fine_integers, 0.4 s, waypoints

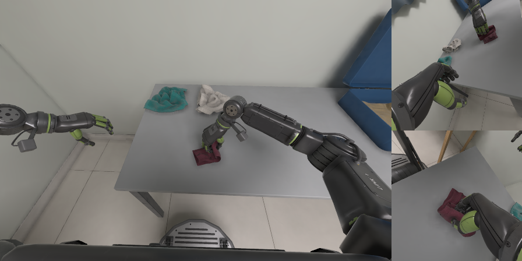R 444 -74 800, 6 -25 -97, -24 94 -26, 11, tips 16 38 122, 21 64 125, 4 64 124, -12 61 122, -27 62 110. L 419 373 899, 12 -16 -98, -63 75 -20, 60, tips 15 -10 125, 21 -84 126, 4 -84 125, -12 -85 121, -28 -87 109. Base. Head 1 50. Camera 99 4 1332, 64 2 -77, 3 -100 0
44413,-7446,79977,-3793,30580,-4060,1128,1552,3773,12245,2100,6380,12470,416,6423,12436,-1246,6098,12153,-2746,6222,10953,41871,37285,89939,-10462,28824,-2934,5976,1515,-956,12471,2085,-8427,12552,403,-8438,12534,-1231,-8480,12142,-2759,-8708,10922,0,0,0,256,8716

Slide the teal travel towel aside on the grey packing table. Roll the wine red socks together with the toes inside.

44159,-6741,80695,-4059,29676,-7048,0,1589,4558,11964,2104,5855,12365,422,6217,12369,-1203,6096,12194,-2705,6295,10955,41865,37274,89944,-10464,28826,-2938,6035,1529,-877,12470,2081,-8448,12552,401,-8401,12535,-1235,-8459,12141,-2755,-8700,10923,-8,-4,1,261,8725
